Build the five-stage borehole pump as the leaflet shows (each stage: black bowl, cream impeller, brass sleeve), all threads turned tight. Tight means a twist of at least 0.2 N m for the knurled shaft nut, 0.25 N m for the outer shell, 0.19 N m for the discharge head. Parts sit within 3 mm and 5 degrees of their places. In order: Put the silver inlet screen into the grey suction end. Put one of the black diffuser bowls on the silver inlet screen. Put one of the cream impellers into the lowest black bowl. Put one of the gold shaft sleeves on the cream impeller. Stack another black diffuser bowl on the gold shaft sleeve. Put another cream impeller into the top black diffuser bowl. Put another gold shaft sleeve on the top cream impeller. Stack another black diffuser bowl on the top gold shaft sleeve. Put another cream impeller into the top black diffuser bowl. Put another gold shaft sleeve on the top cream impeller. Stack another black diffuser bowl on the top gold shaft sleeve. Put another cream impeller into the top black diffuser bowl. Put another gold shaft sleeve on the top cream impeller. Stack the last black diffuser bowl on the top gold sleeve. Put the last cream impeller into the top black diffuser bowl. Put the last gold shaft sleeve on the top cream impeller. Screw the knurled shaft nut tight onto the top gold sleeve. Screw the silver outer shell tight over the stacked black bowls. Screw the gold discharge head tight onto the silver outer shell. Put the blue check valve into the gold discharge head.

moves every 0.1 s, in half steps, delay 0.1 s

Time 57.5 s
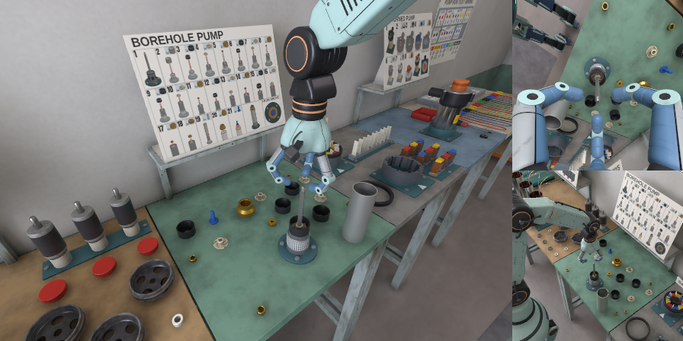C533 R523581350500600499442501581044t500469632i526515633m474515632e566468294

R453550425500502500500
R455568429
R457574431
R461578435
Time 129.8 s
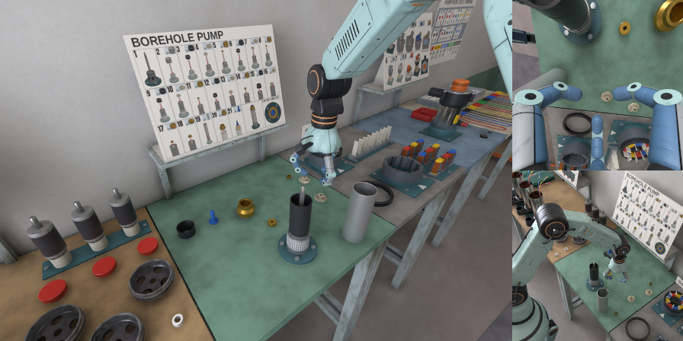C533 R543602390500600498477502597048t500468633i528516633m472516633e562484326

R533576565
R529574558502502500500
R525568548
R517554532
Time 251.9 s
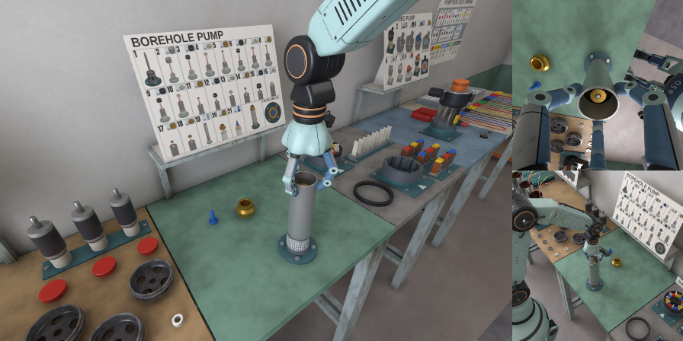C533 R527584358500600500533500406051t500466646i530517647m472516646e565470298

hold
hold
R500498500500518500500t501517495i479487491m519488492
R500498500500542500500t501516495m518488492
R500498500500570502500i480488492m517489493
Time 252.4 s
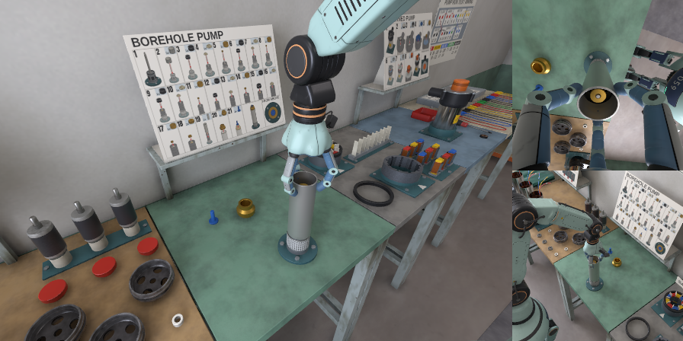C533 R527584358500600500524500403051t500466647i531517647m472517646e565470298

R500500500500594502500t501515495i481488492m516489493
R500500500500604500500
R500498500500604500500t501515496i482489493
R500498500500606500500t501515496m515490494
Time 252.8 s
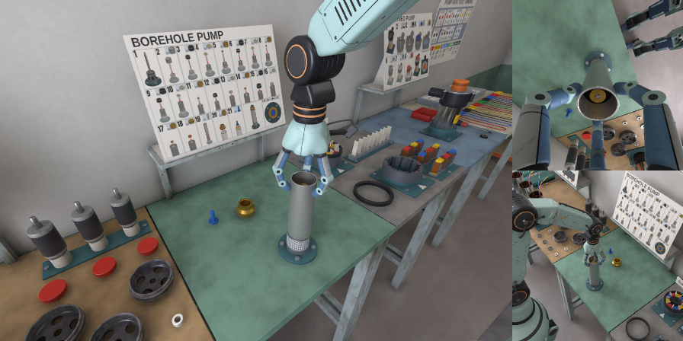C533 R527584358500600500454500411052t500466647i530517646m472516646e565470298

R500498498500606502500t501515496
R500498498500604502500t501515496m515491494
R502498498500606500500
R500498498500604500500
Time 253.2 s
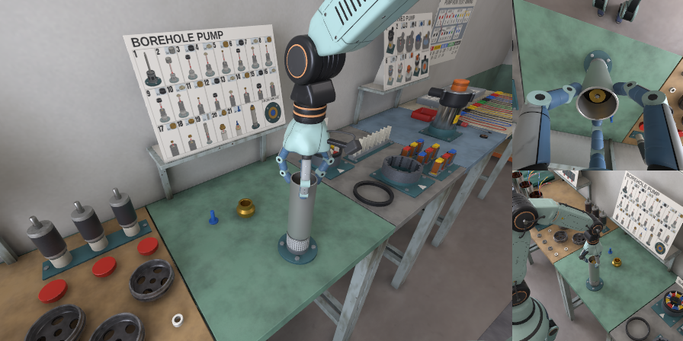C533 R527584359500600500404500472052t500465647i530517646m471516646e565470298

R500498498500604502500
R500498498500606502500
R500498498500606502500
R500498498500606502500
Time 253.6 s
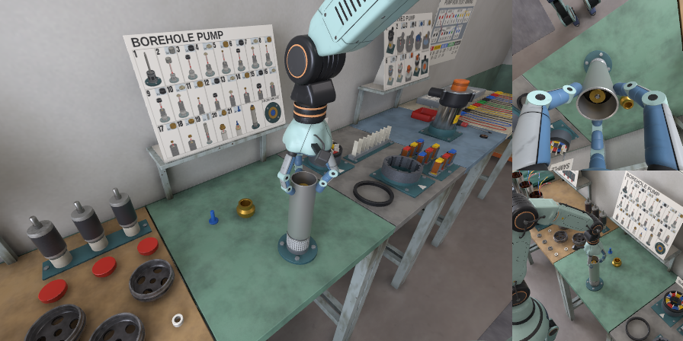C533 R527584359500600500413500549052t500465647i529517646m471516646e564470299

R498498498500608500500
R498498498500606500500
R498498498502606502500
R498498498502608502500
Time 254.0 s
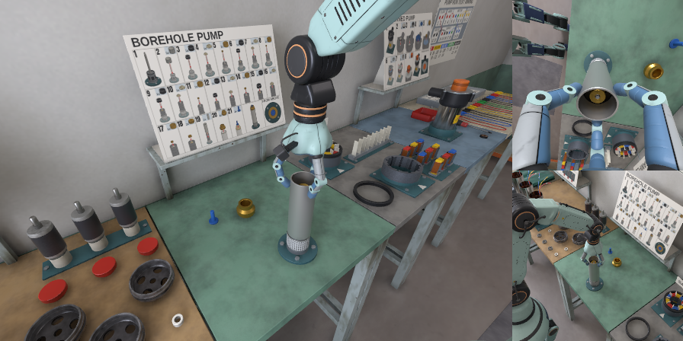C533 R527584359500600499476501597052t500466647i529518646m471516647e564470299

R498498498500608500500
R498498500500606500500
R498498500502606500500i484487494
R498498500502606500500
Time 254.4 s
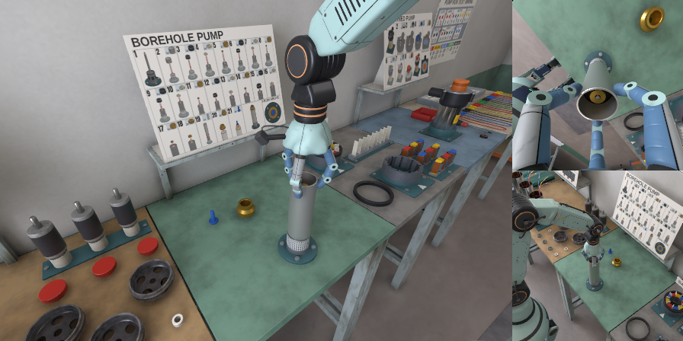C533 R527584358500600499553501585052t500466647i529518646m471516647e564470299

R498498500502608500500
R498498502502604500500
R500498502502606500500
R500498502502608500500
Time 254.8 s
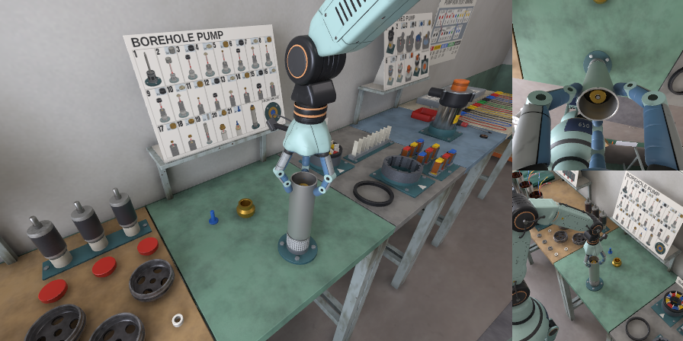C533 R527584358500600499598500520052t500466647i530518647m471517647e564470299

R500498502502606500500
R500498502500606500500
R500498502500600500500
R500498502500562500500
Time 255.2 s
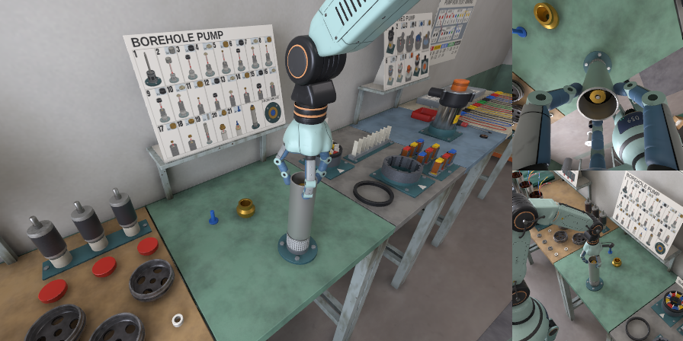C533 R527584358500600500576500435052t500466647i530518647m471517647e565470299

hold
hold
hold
R502500502t500507498i491493497m509495497
R502500502500494500500t500499500i499500500m501500500
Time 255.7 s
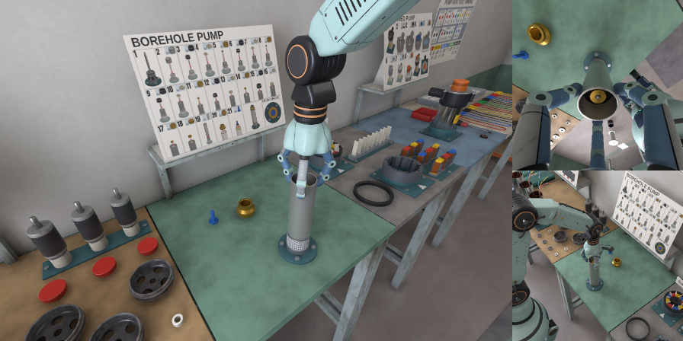C533 R527584358500600500570500429052t500466647i530518647m471517647e565470299

R502500502500484500500t500498500i502501500m498501500
R502500500500474500500t500496500i504502500m497502500
R500500500500458498500t500496500i504501500m497502500
R500500500500442498500i502501500
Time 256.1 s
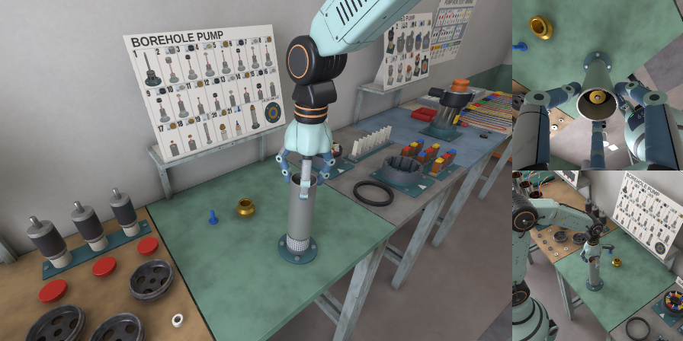C533 R527584358500600500583500445060t500462647i533520647m467518647e565470299

R500500500500424500500i501500500m499501500
R500500500500408500500
R500500500500402500500
R500500500500400500500
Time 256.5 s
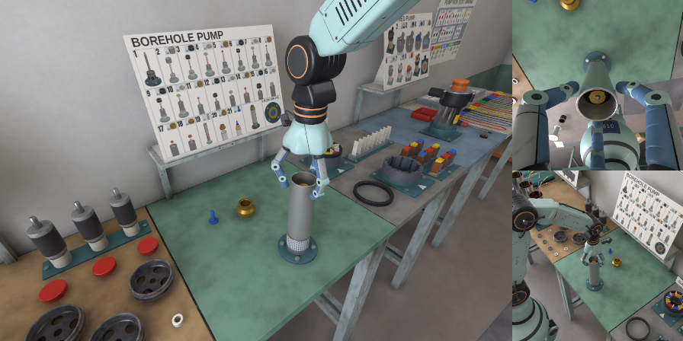C533 R527584358500600500600500508062t500461647i534520647m467519647e565470298

R500500500498396500500
R500500500498396500500
R500500500500400500500
R500500500500400500500
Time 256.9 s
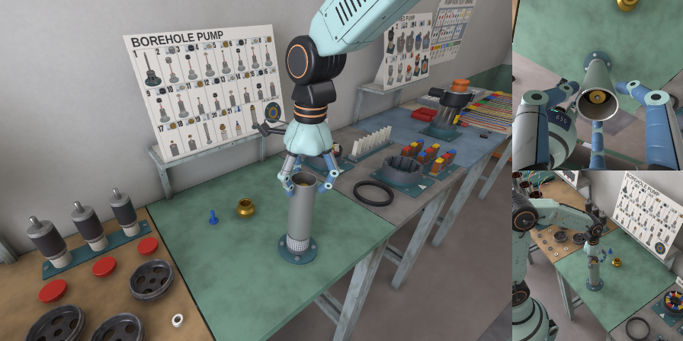C533 R527584358500600500572500569062t500461647i534520647m467519647e565470299

R500500500500398500500
R500500500500396500500
R500500500500398498500
R500500500500398498500
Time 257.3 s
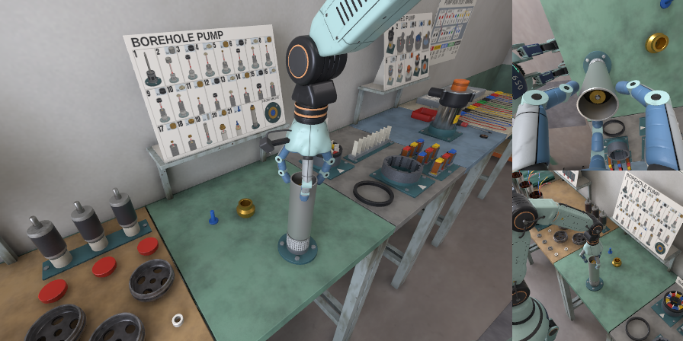C533 R527584358500600500502500600062t500461647i534520647m467519647e565470298

R500500500500398500500
R500500500498398500500
R500500500498398500500
R500500500500396500500
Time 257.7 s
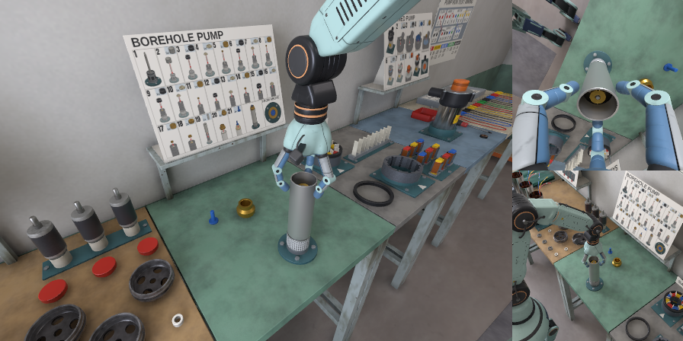C533 R527584358500600500431500573062t500461647i534520647m467519647e565470298

R500500500500398500500
R500500500500398498500
R500500500500396498500
R500500500500398500500
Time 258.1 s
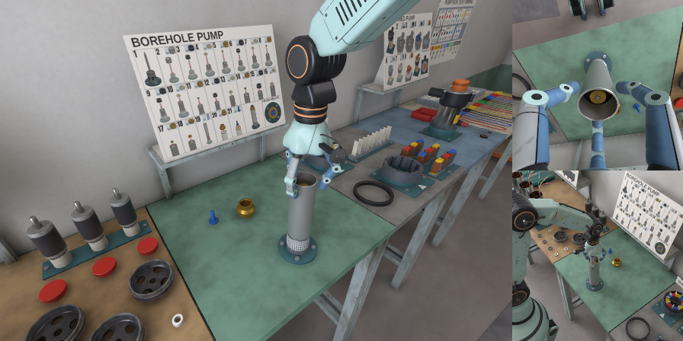C533 R527584358500600500400500503062t500461647i534520647m467519647e565470299

R500500500500398500500
R500500500500398500500
R500500500500398500500
R500500500500396500500
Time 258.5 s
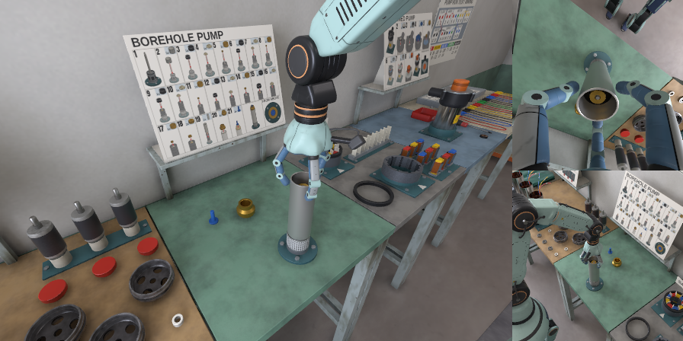C533 R527584358500600500427500432062t500461647i534520647m467519647e565470298

R500500500500398498500
R500500500500400498500
R500500500500400500500
R500500500500406500500
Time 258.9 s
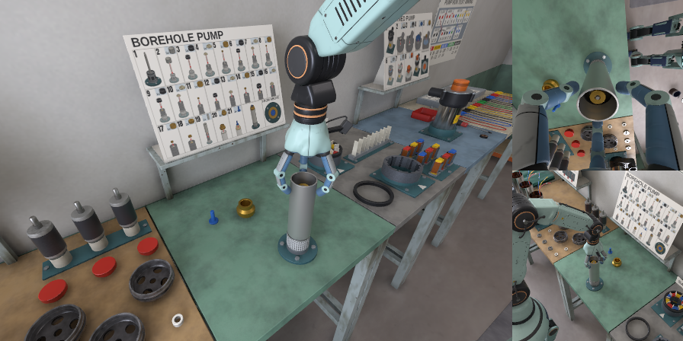C533 R527584358500600500507500400062t500461647i534520647m467519647e565470299

R500500500500442500500
R500500500500480500500
hold
hold
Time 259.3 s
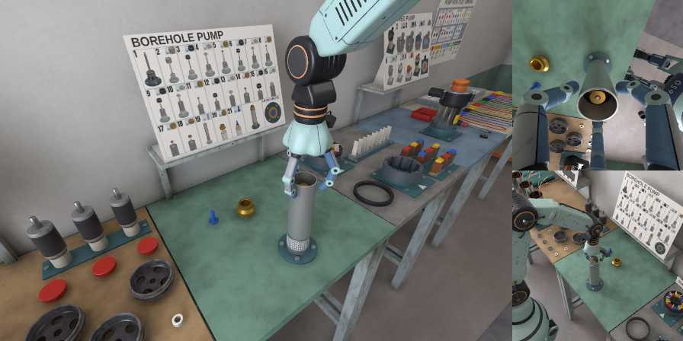C533 R527584358500600500532500405062t500461647i534520647m467519647e565470298

R500500500500502500500t500506500i495497500m505497500
R500500500500506500500
R500500500500516500500t500506500
R500500500500526500500t500502499i499499499m502499499
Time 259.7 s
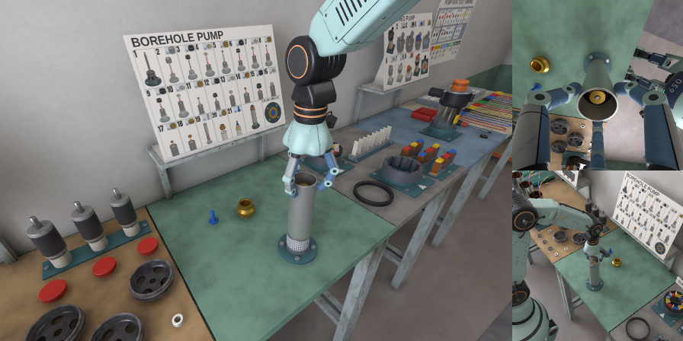C533 R527584358500600500529500404055t500465647i531518647m469518647e565470298

R500500500500540500500t500507498i492496498m508495498
R500500500500556500500t500512496i486492495m514491495
R500500500500576500500t500515495i482490493m518489493
R500500500500594500500m517489493
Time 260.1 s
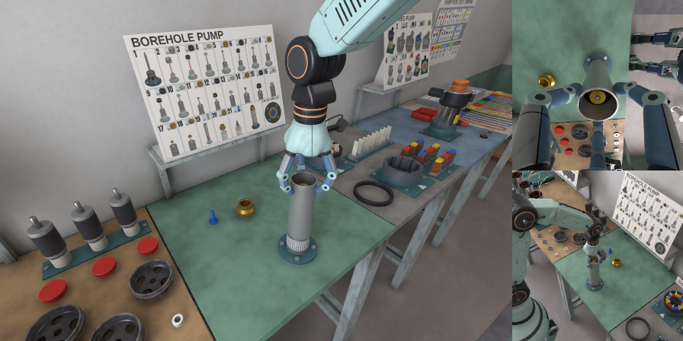C533 R527584358500600500493500400053t500466647i530517646m471518647e565470299

R500500500500602500500
R500500500500604500500
R500500500502604500500i482491494
R500500500502600500500
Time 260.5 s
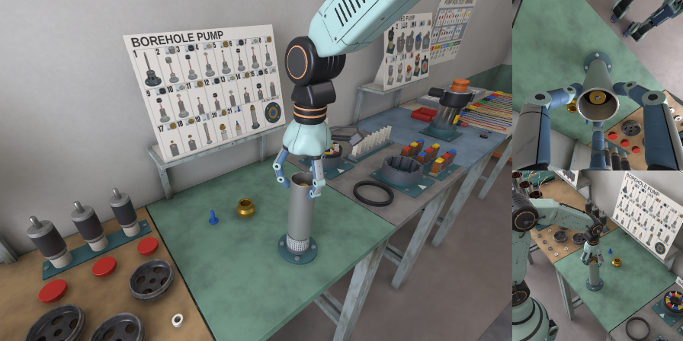C533 R527584358500600500425500434052t500466646i530517646m471518646e564470299

R500498500500600502500
R500500500500604502500
R500500500500602500500
R500498500500602500500m516488494
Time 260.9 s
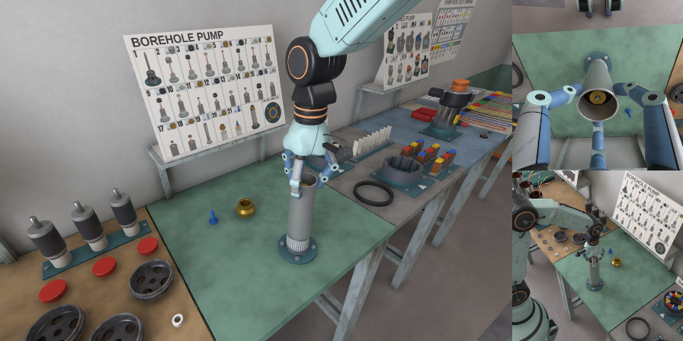C533 R527584358500600500400500505052t500466646i530517646m471518646e565470299

R500500500500602500500
R500500500502604500500
R500498500502604500500
R500498500500604502500
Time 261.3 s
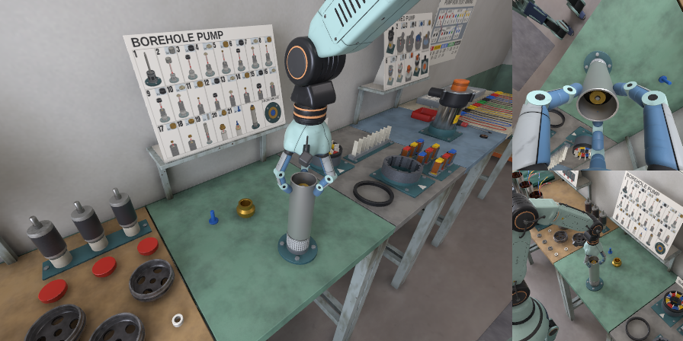C533 R527584358500600500433500574052t500466646i529517646m470517647e564470299

R500500502500602502500
R502500500500602500500
R500498500500604500500
R500500500500602500500
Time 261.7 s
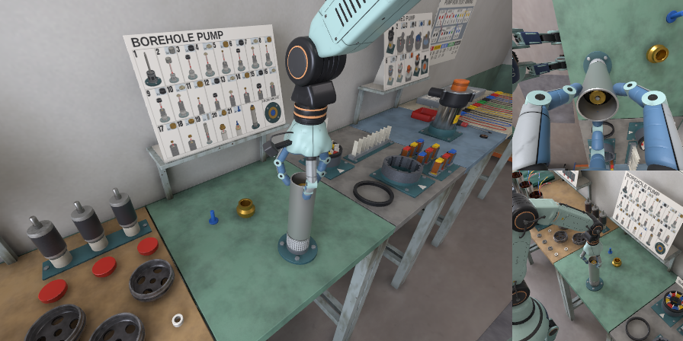C533 R527584358500600500505500600052t500466646i529517646m470517647e564470299

R502500500502602500500
R502500500502602500500
R500500500500604500500
R500500500500604500500
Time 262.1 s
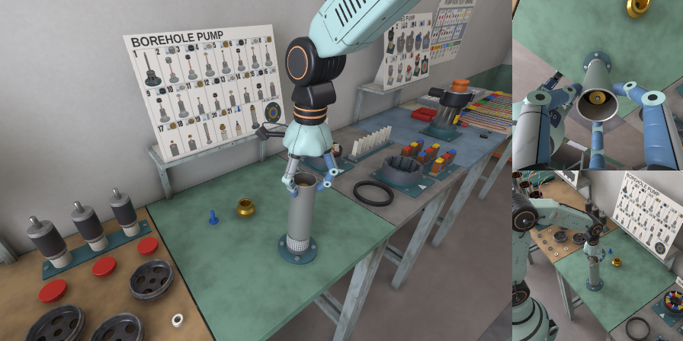C533 R527584358500600500574500567052t500466646i529517646m470517647e564470299

R500500500500602500500
R500500500500602500500
R500500500500604500500
R500500500502602500500
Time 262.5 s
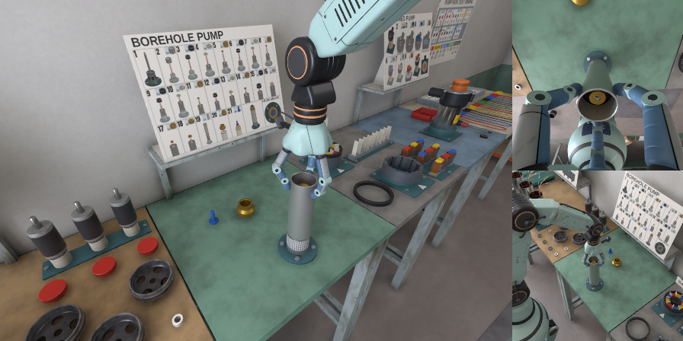C533 R527585359500600499600500495052t500466646i529517646m470517647e564470299

R500500500502602500500
R500500500500596500500
R500500500500560500500
R500498500500520500500
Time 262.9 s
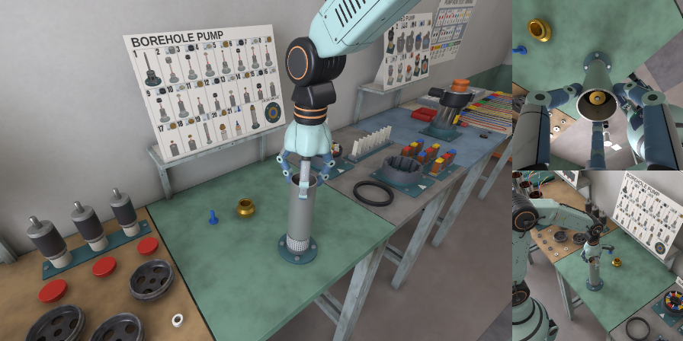C533 R527585359500600500572500430052t500466646i529517646m470517647e564470299

hold
hold
R500500500500498500500t500507498i491496497m509494497
R500500500500494500500t500499500i500500501m501500500
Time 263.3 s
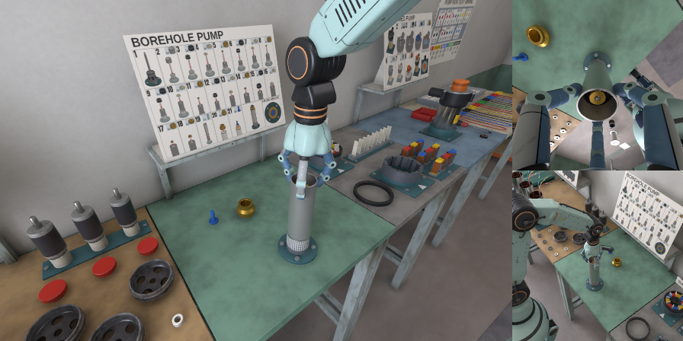C533 R527585359500600500569500428052t500466646i529517646m470517647e564470299

R500498500500486500500t500498500i502501500m498501500
R500500500500474500500t500496500i504502500m497502500
R500500500500460500500
R500500500500446500500i502501500
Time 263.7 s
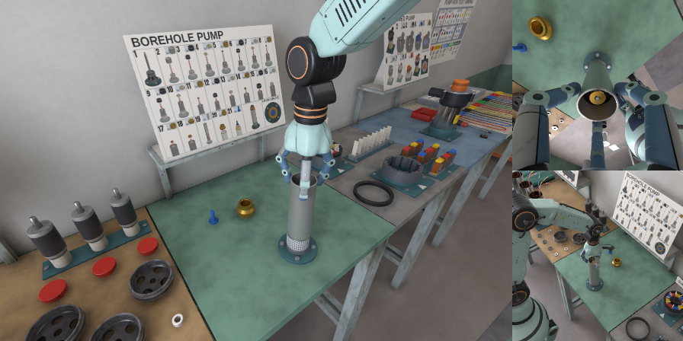C533 R527584359500600500579500439059t500463646i532519647m467518647e564470299

R500500500500422500500
R500500498500406500500i501500500
R500500500500402500500
R500500500500396500500
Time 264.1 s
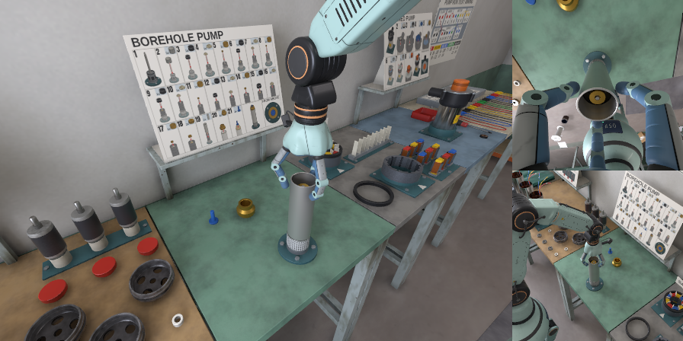C533 R527584358500600500600500506061t500461646i533520647m466519647e564470299

R500500500500398500500
R500500500500398500500
R500500500500398498500
R500500500500396498500
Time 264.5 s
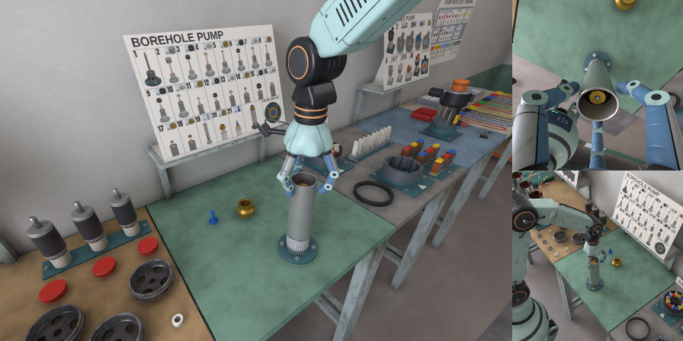C533 R527584358500600500566500575061t500461646i534520647m466519647e564470299

R500500500498398500500
R500500500498396500500
R500500500500398500500
R500500500500396500500
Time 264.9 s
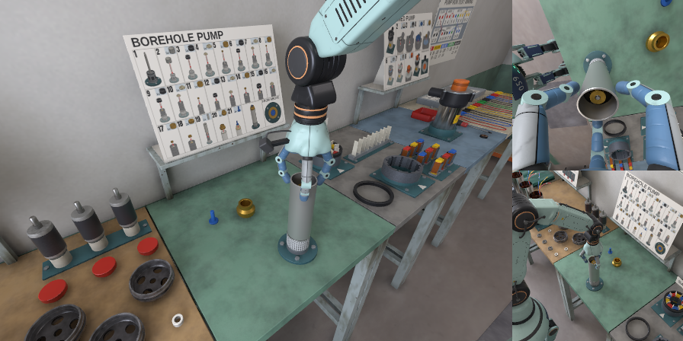C533 R527584358500600500493500600061t500461646i534520647m466519647e565470299

R500500500500400500500
R500500500500398500500
R500500500500396498500
R500500500500398498500
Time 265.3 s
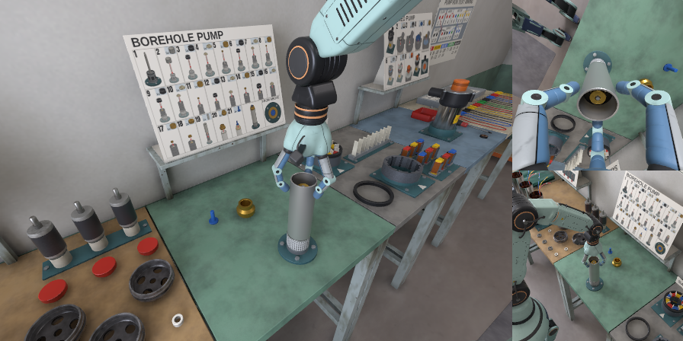C533 R527584358500600500431500573061t500461646i534520647m466519647e565470298

R498500500500400500500
R500500500498398500500
R500500500500396498500
R500500502500396500500
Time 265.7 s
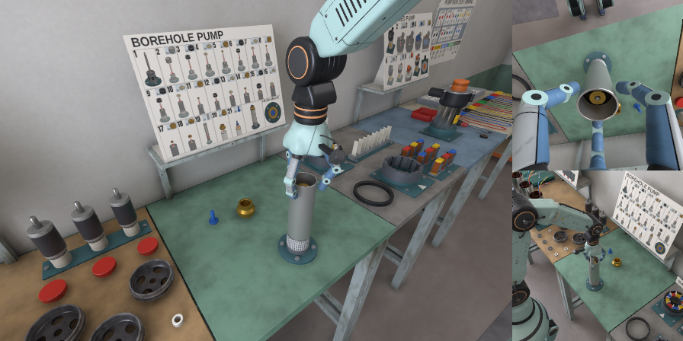C533 R527584358500600500400500494061t500461646i534520647m466519647e564470299

R500500500500398500500
R500500500500396500500
R500500500500398498500
R500500500500398498500
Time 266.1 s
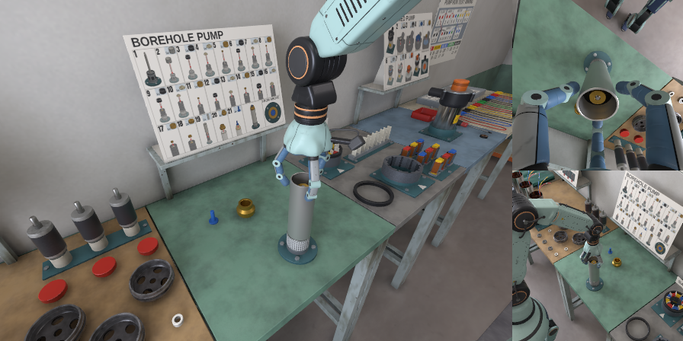C533 R527584358500600500427500432061t500461646i534520647m466519647e565470299

R500500500500396500500
R500500500500400500500
R500500500500398500500
R500500500500404500500
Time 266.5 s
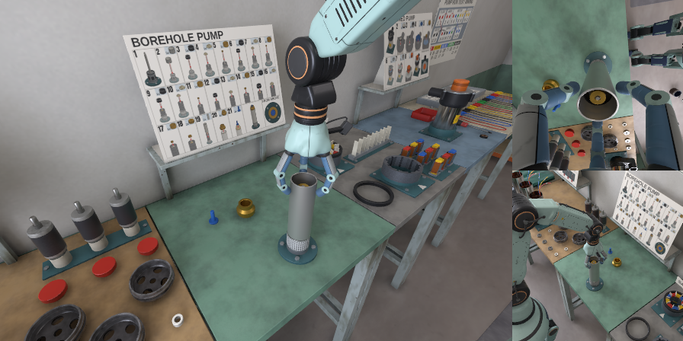C533 R527584358500600500506500400061t500461646i534520647m466519647e564470299

R500500500500440500500
hold
hold
hold
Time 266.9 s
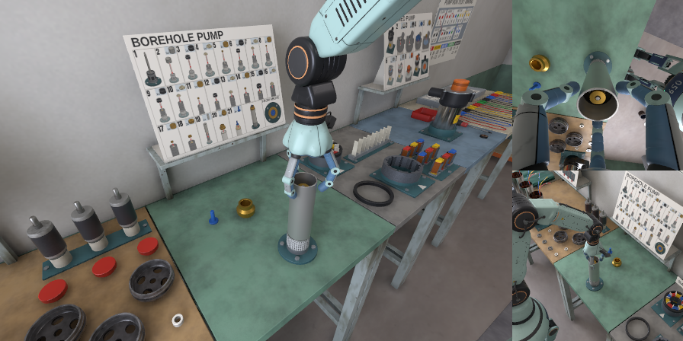C533 R527584358500600500532500405061t500461646i534520647m466519647e564470299

R500500500500502500500t500505500i496497500m505498500
R500500500500506500500
R500500500500514500500t500505500i496497500m505497500
R500500500500524500500t500501500i499500500m501499500
R500500500500540500500t500505499i493497498m507495498
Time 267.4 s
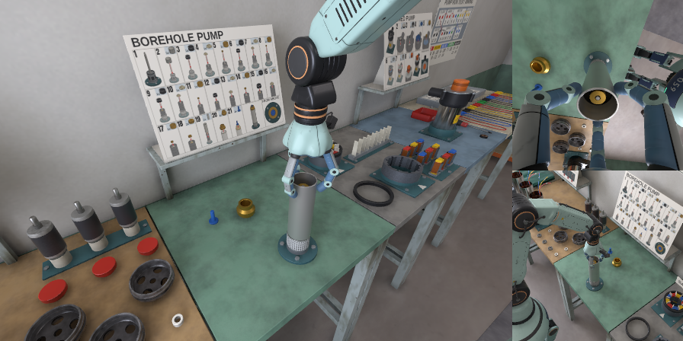C533 R527584358500600500527500404055t500465647i531517647m470518647e564470299

R500500500500556500500t500510497i486493496m513491495
R500500500500578500500t500514495i482490493m517489493
R500500500500596500500i483491494
R500500500500602500500t500513496
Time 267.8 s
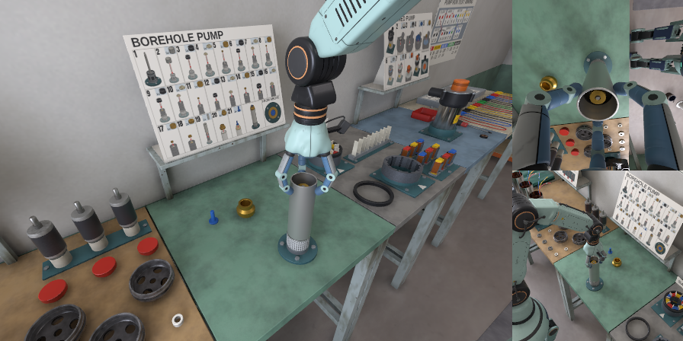C533 R527584358500600500485500401052t500466646i530517646m471517646e564470299

R500500500500602500500
R500500500500602500500
R500500500500602500500
R500500500500604500500
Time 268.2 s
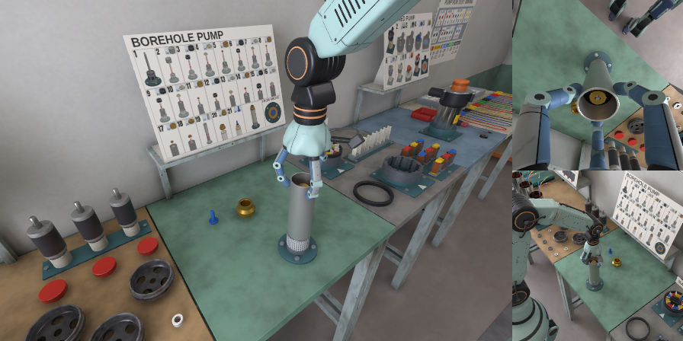C533 R527585359500600500420500440052t500466646i530517646m471517646e564470299

R500500500500602500500
R500500500502602502500
R500500500502602502500
R500500500500600500500
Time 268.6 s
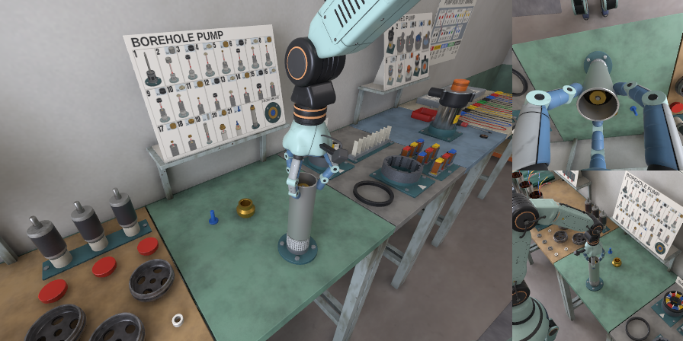C533 R527585358500600500403500525052t500466646i530517646m471517646e564470299

R500500500500602500500
R500500500500604500500
R500500500500602500500
R500500500502600500500
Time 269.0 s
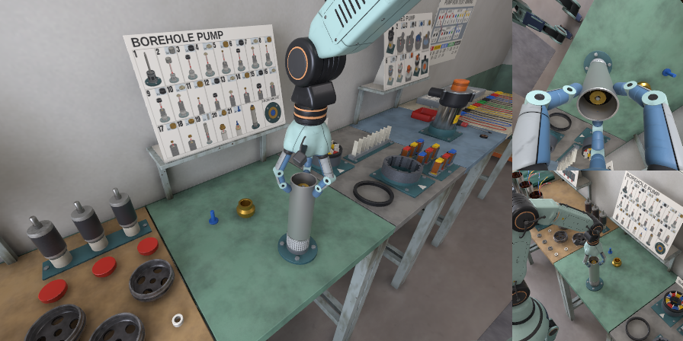C533 R527585358500600500441500581052t500466646i530517646m471517646e564470299

R500500500502602500500
R500500500500604502500
R500500500500602502500
R500500500502602500500
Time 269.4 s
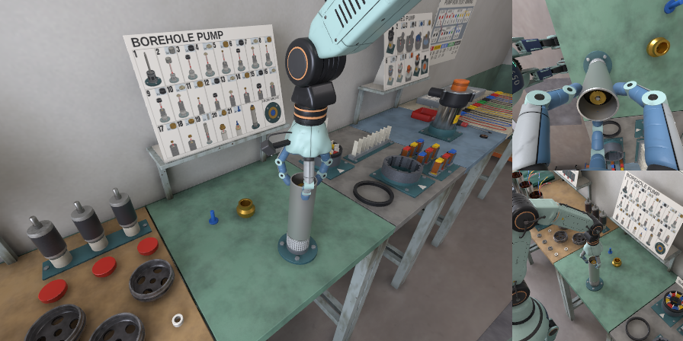C533 R527585358500600499515501599052t500466646i530517646m471517646e564470299

R500500500500602498500
R500500500500604500500
R500500502502602500500
R500500500502604500500
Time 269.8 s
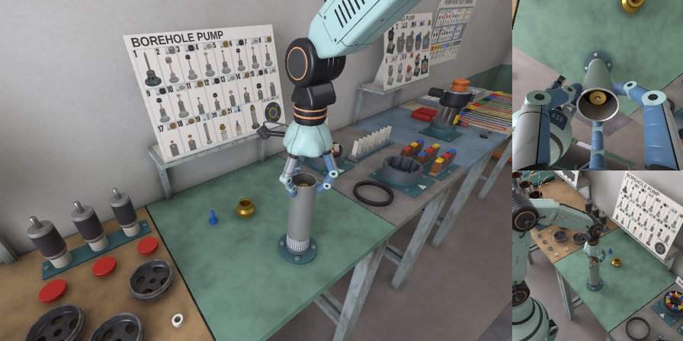C533 R527585358500600500580500560052t500466646i530517646m471517646e564470299

R500500500500602500500
R500500502500602500500
R500500500500600500500
R500500500500602500500
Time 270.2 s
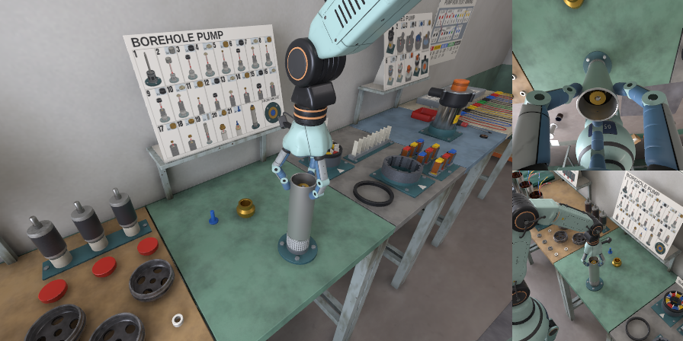C533 R527585358500600500597500476052t500466646i530517646m471517646e564470299

R500500500500596500500
R500500500500558500500
R500500500500522500500
hold
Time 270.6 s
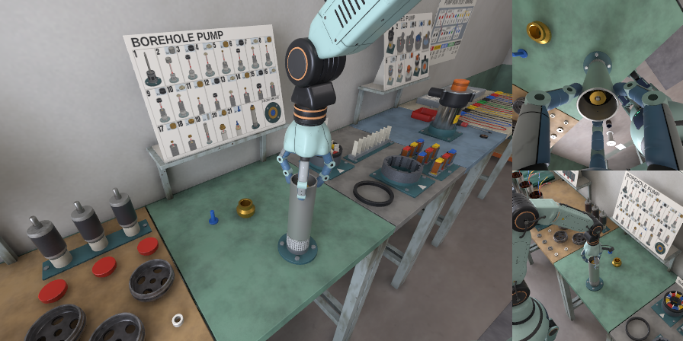C533 R527585358500600500570500429052t500466646i530517646m471517646e564470299

hold
R500500500500498500500t500510497i487493496m512493496
R500500500500494500500t500503499i496498499m504498499
R500500500500486500500t500499500i501500500m499501500
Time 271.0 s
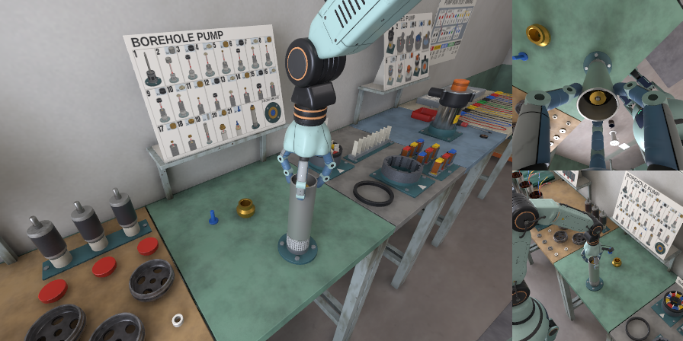C533 R527585358500600500571500429053t500466646i530517646m470517646e564470299

R500500500500476500500t500497500i503501500m498502500
R500500500500460500500t500497500i503501500m498502500
R500500500500444500500
R500500500500424500500m499501500
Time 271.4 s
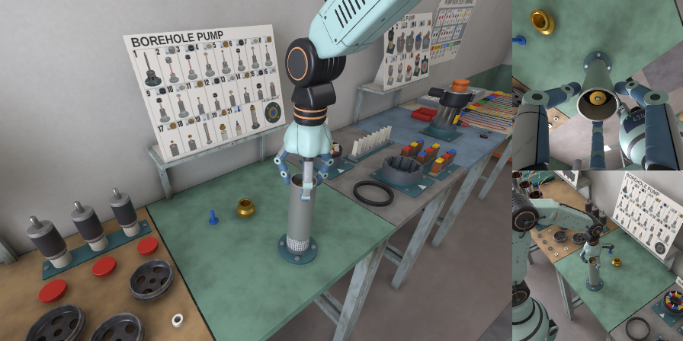C533 R527585358500600500588500453059t500462646i533519646m468519646e564470299

R500500500500410500500t500499500m499500500
R500500500500404500500m499500500
R500500500500402500500
R500500500500402500500
